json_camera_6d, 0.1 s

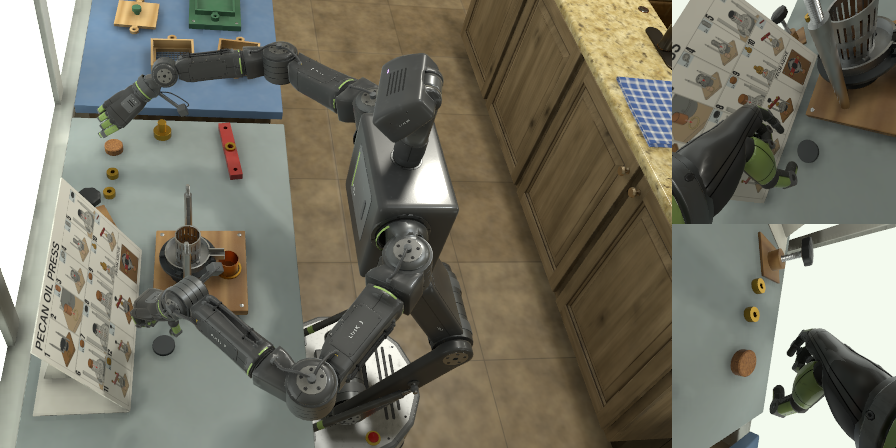R -600 -259 1876, -69 24 69, -40 67 -63, 33, tips 15 14 109, 15 80 110, 6 44 74, -10 41 66, -21 39 59. L -374 215 1518, -8 68 73, 83 45 -33, 33, tips 15 -14 117, 15 -81 121, 6 -44 67, -10 -40 60, -22 -40 54. Base. Camera 1447, 15 -63 -77
{"right": {"position": [-0.600, -0.259, 1.876], "rotation": [0.609, 0.704, 0.365, -0.396, 0.669, -0.629], "gripper": 0.033, "thumb": [0.015, 0.014, 0.109], "index": [0.015, 0.080, 0.110], "middle": [0.006, 0.044, 0.074], "ring": [-0.010, 0.041, 0.066], "little": [-0.021, 0.039, 0.059]}, "left": {"position": [-0.374, 0.215, 1.518], "rotation": [0.554, -0.574, 0.603, 0.828, 0.452, -0.331], "gripper": 0.033, "thumb": [0.015, -0.014, 0.117], "index": [0.015, -0.081, 0.121], "middle": [0.006, -0.044, 0.067], "ring": [-0.010, -0.040, 0.060], "little": [-0.022, -0.040, 0.054]}, "base": [0.000, 0.000, 0.000]}

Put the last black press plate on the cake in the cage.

{"right": {"position": [-0.600, -0.259, 1.877], "rotation": [0.609, 0.704, 0.365, -0.396, 0.669, -0.629], "gripper": 0.033, "thumb": [0.015, 0.014, 0.109], "index": [0.015, 0.080, 0.110], "middle": [0.006, 0.044, 0.073], "ring": [-0.010, 0.041, 0.066], "little": [-0.021, 0.039, 0.059]}, "left": {"position": [-0.380, 0.245, 1.553], "rotation": [0.548, -0.586, 0.598, 0.828, 0.484, -0.284], "gripper": 0.034, "thumb": [0.015, -0.014, 0.117], "index": [0.015, -0.082, 0.121], "middle": [0.006, -0.044, 0.067], "ring": [-0.010, -0.041, 0.060], "little": [-0.021, -0.040, 0.054]}, "base": [0.000, 0.000, 0.000]}
